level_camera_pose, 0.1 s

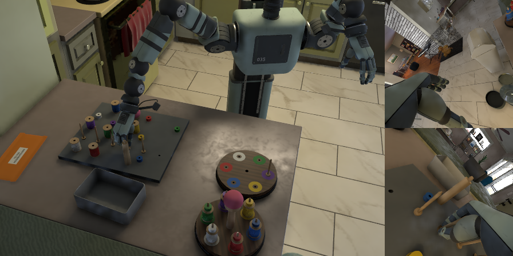R -220 878 917, 2 100 -7, -43 -5 -90, 0, tips 12 32 105, 13 47 106, 5 37 63, -8 34 56. L 512 630 990, 0 100 0, -38 0 92, 81, tips 13 10 103, 18 -89 104, 3 -89 105, -11 -90 102. Base. Camera 910, 0 66 75, 100 0 0
R445719479502600493457495410000t500500500i500500500m500500500r500500500 L628657497500600500462500592081t500500500i500500500m500500500r500500500 B500500500

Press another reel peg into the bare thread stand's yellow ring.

R445718479t500503499i500499499m500500498r500500498
